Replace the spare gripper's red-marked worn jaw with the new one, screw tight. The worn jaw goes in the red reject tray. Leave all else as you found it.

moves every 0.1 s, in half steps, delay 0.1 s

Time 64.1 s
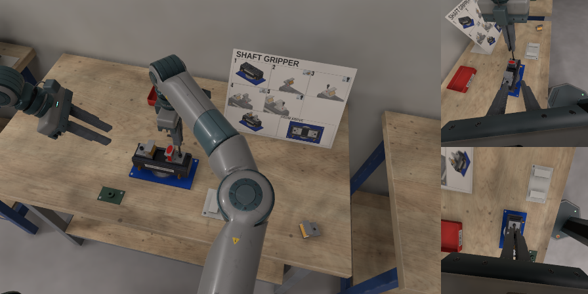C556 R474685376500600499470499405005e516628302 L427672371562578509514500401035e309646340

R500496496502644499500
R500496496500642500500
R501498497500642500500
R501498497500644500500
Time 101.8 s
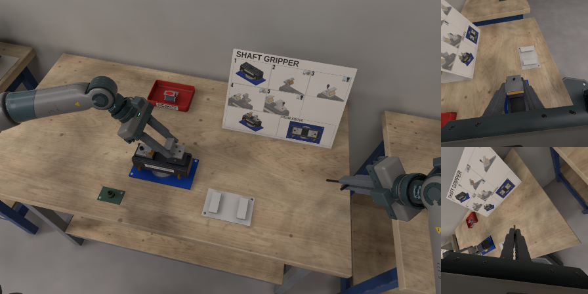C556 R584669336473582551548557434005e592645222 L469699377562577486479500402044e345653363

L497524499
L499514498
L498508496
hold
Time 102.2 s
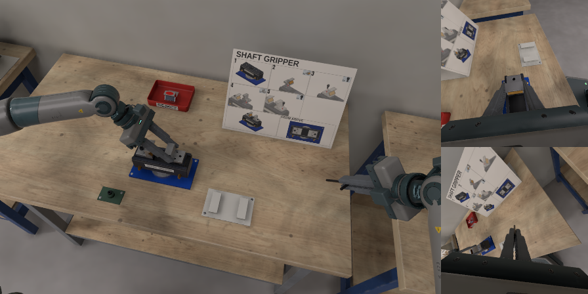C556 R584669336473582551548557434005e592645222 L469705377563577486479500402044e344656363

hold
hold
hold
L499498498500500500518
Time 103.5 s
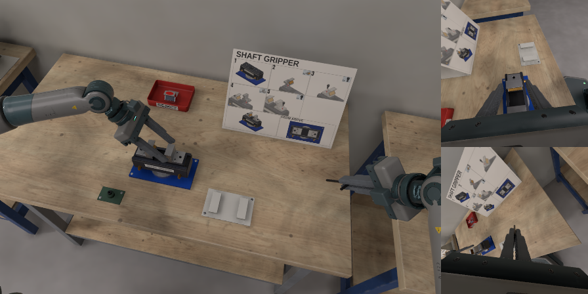C556 R584669336473582551548557434005e592645222 L464700378562577486479499402062e342655362

L428434470489470535487e488434492
L408454451486462543500e481434486
L390482434488458547493
L379502428489456549500
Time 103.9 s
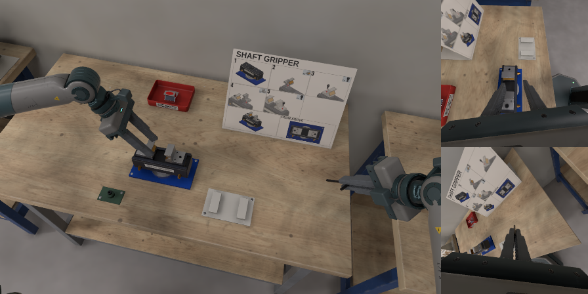C556 R584669336473582551548557434005e592644222 L452690373549587491497491400042e338645360

L381526428490456548494
L383546431492454547500
L390570434494452546494
L397586438499452546500
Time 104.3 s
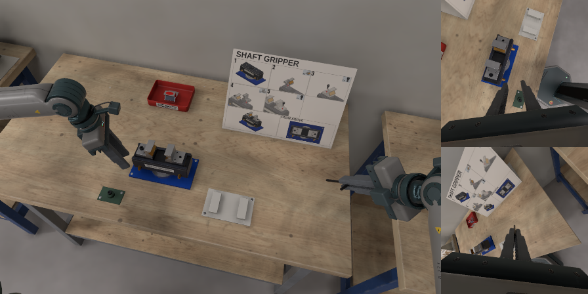C556 R584669336473582551548557434005e592645222 L433695362526596496525489404030e332641356

L409592446499456542496e501510502
L425588454500464535500
L446574467500476524500
L469558479500486515500
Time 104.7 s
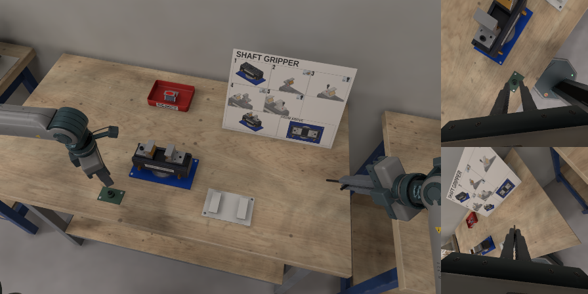C556 R584669336473582551548557434005e592645222 L418709354505600500549498413026e330642355

L487540490
L496524495
L499512498
hold
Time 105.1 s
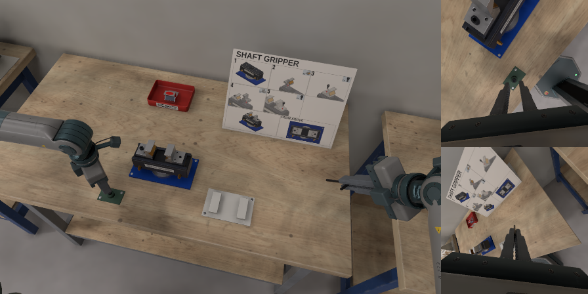C556 R584669336473582551548557434005e592645222 L416716353500600500553500415026e331645356

hold
hold
L500530500
L498560501
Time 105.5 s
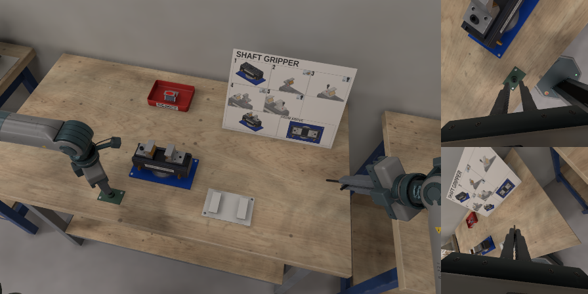C556 R584669336473582551548557434005e592645222 L416717353500600500553500415026e331645356

L497568499
L497554499
L499530498
L499514498
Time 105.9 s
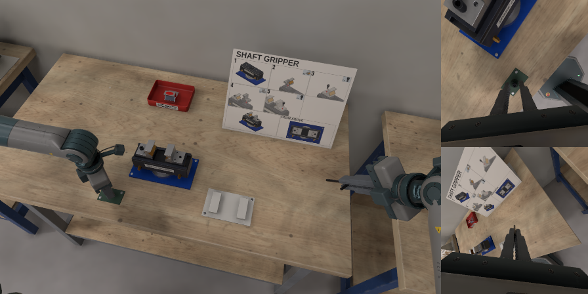C556 R584669336473582551548557434005e592645222 L416727353500600500553500415026e331650357

hold
hold
hold
L499498498499500498474
hold
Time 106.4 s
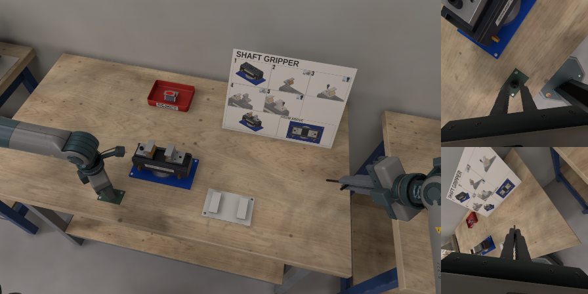C556 R584669336473582551548557434005e592645222 L416728353500600500553500415026e332651357

hold
hold
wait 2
L499484498e503488501
L499468498e503478501
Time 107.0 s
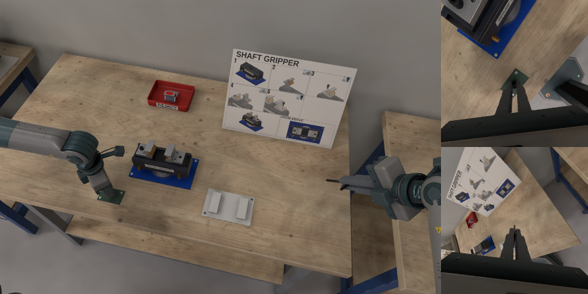C556 R584669336473582551548557434005e592645222 L416728353500600500553500415012e331651356

L499448498e504476500
L499434498e502470499
L502426499501502502500
L508420503
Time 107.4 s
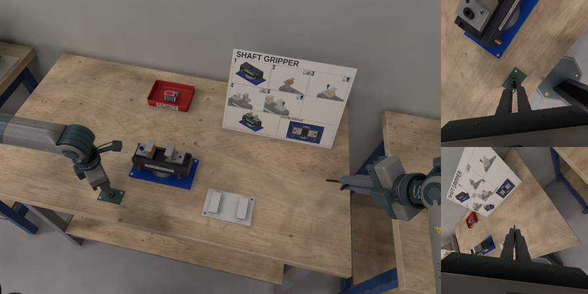C556 R584669336473582551548557434005e592644222 L416720353501600500553500415012e331647356

L521416508500504500500
L540414515500508500500
L566418526500512500500
L588424536500516500500
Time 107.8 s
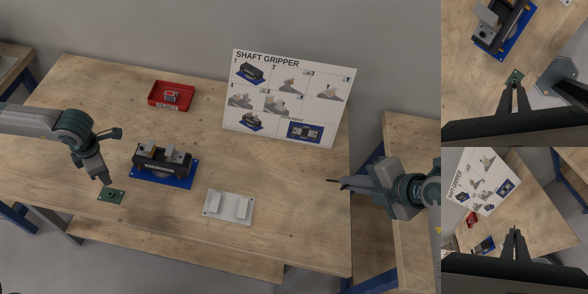C556 R584669336473582551548557434005e592644222 L420706355501600500550500414012e333641357

L604434542500520500500e607456540
L611440543500522500500
L613442544500522500500
L613444544502520499500
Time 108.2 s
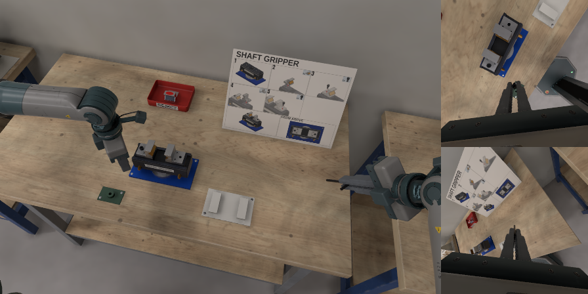C556 R584669336473582551548557433005e592644222 L437696362500600499540499408012e350634363

L614444546502520499500
L614446546502522499500
L616448545501522497500
L613456544501522497500
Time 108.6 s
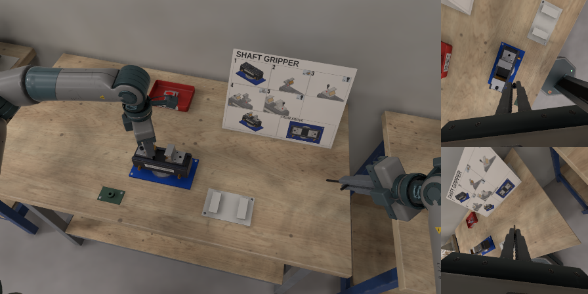C556 R584669336473582551548557434005e592644222 L456687369499600499529499404012e369629367

L596482539502518499500
L575512531502514499500
L543546518e545520504
L519564509
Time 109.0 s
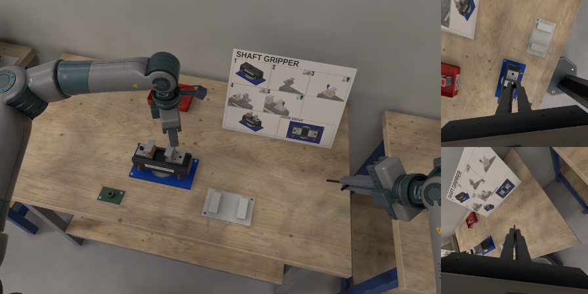C556 R585669336473582551548557434005e592644222 L472684375499600499519499402012e387627367

L504562505
L498546501
L497528499
L497516499
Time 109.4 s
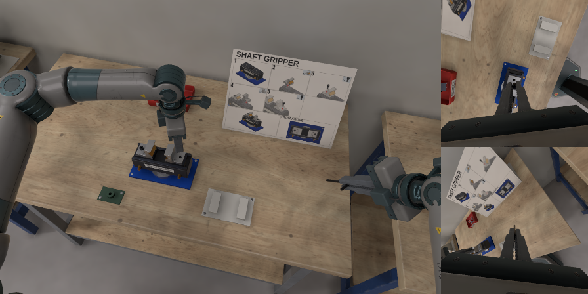C556 R584669336473582551548557434005e592645222 L474694376500600500518500402012e389631368

hold
hold
hold
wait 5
L496522500502502499500
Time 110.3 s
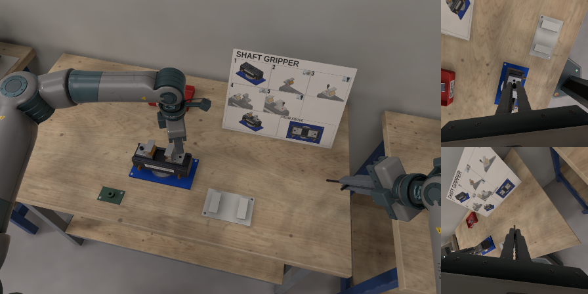C556 R584669336473582551548557434005e592645222 L474695376500600500518500402012e389633369

L496544500
L496552500
L496542500
L497530499
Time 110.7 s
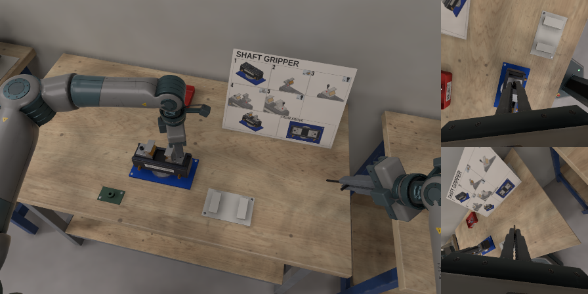C556 R584669336473582551548557434005e592645222 L473702376500600500518500402012e388635369

L497522499
L497514499
hold
hold
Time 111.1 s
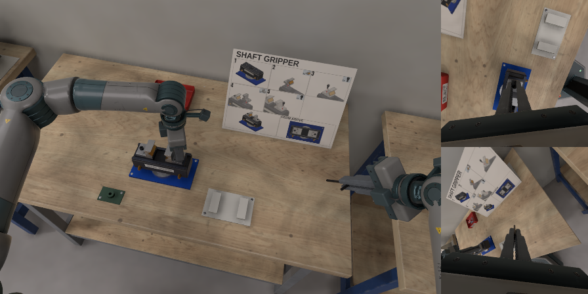C556 R584669336473582551548557434005e592645222 L473706376500600500518500402012e388638370

L497500499500528500500
L497502499500558500500
L497502499500582500500
L497502499500590500500
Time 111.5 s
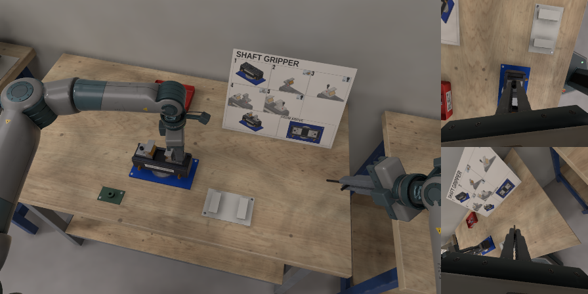C556 R584669336473582551548558434005e592645222 L473706376500600500499500400012e388638370

L497502499500594500500
L497502499500590500500e503508501
L497502497500566500500
L497502497500536500510
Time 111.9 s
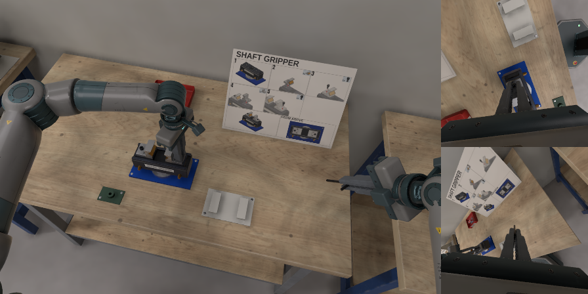C556 R584669336473582551548557434005e592644222 L474706376500600500451500413012e388640370

L497502497500514500508
hold
hold
R494496501 L497494499
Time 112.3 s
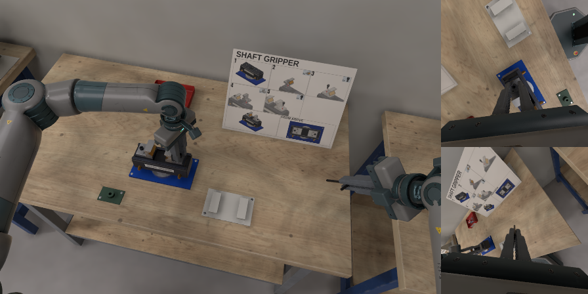C556 R584669336473582551548557434005e592644222 L473706376500600500442500418020e388640370

R473498508498496496500 L497482499
R446500517495492493500 L497468499
R412502528491486489500 L497450499499500498500
R387502536488482488500 L492436501498498496500
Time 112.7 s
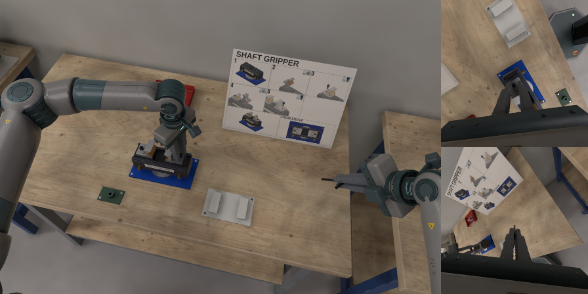C556 R580669337473583549551556434005e592644224 L473703376500600500442500418020e388639370

R370502542486478484500 L477430503495494489500
R364502544486476484500 L459434507491488480500
R362502543486476484500 L441448510487484471500
R360502544486476484500e446464607 L429462513484480463500
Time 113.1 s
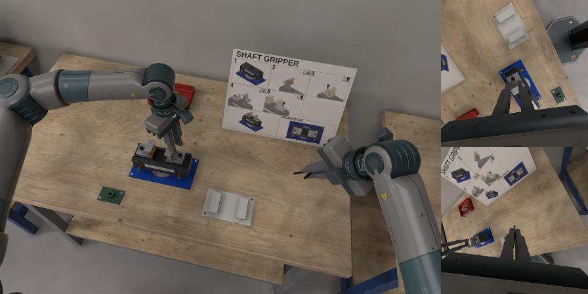C556 R560670345475588539563546437005e588641237 L470693377507600497445502416020e383635369

R362504543486476484500e439464610 L421474515482478460500e356532480
R364502544486476484500 L422478517482476460500
R366502543486476484500 L422480517482476460500
R367502545488476483500 L424482516480478459500
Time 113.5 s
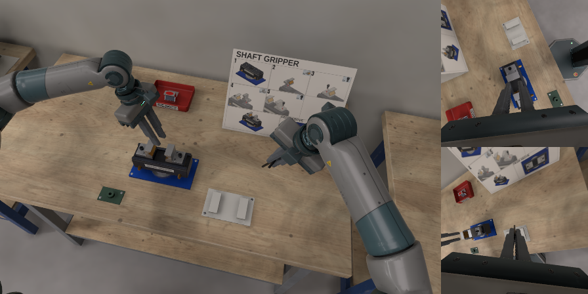C556 R537671353478593528575534443005e579635254 L458688380530595490457504410020e360639367

R366504543488476483500 L422482517480478459500
R366502543488476483500 L424482516482478460500
R368502543486476482500 L432482514485480465500
R368502543486476482500 L446484511488484473500
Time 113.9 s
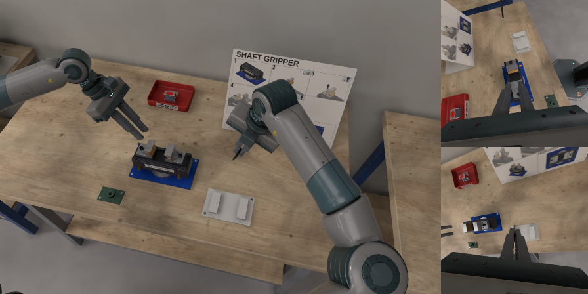C556 R515672361484597518585523452005e564630273 L445686383552584485470502405020e337647359

R368502543486476484500 L467488506492490482500
R370502542488476483500
R371502544488476483500
R372504543488476483500
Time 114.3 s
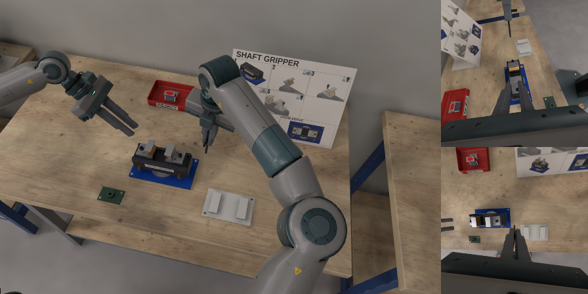C556 R494672369492599508592511463005e543626289 L440684385561578485475500403020e326650354

R385514537489480485500
R405524528493484488500
R440532518497490493500
R472532506
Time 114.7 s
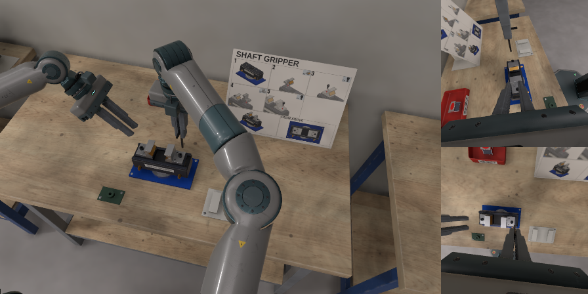C556 R475675376499600500596501473005e518624301 L439684385561577485475500403020e326650354

R493528499
R500522496500498500500
R500516496
R498514496
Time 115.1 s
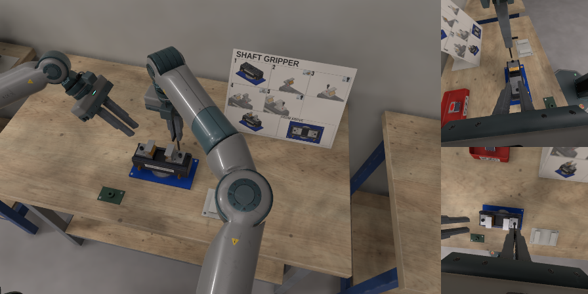C556 R473680377500600500597500475005e514627302 L440684385561578485475500403020e326650354

R498510496
R501508497
R503504497
hold
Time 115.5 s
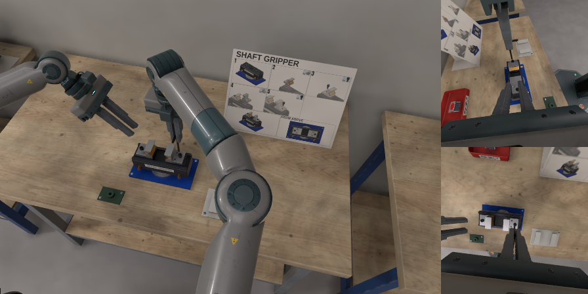C556 R473682377500600500597500475005e514628303 L439684385561577485475500403020e326650354

hold
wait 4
R504498494 L504498494
hold
R504498494
